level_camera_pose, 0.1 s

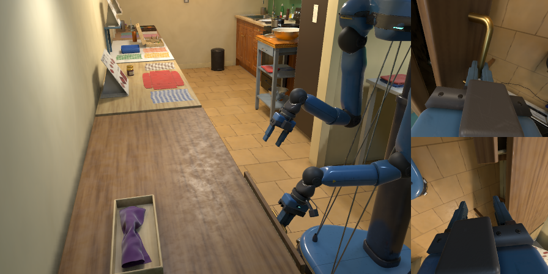R 285 668 1385, -46 88 -9, -86 -47 -17, 60. L 260 841 1018, -49 87 -9, 85 49 18, 12. Base. Camera 1540, -1 42 91, 100 2 0
R571667596454588491414453483060 L565710504451587491585549518012 B500500500

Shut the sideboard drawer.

L562710504451587490585550518008
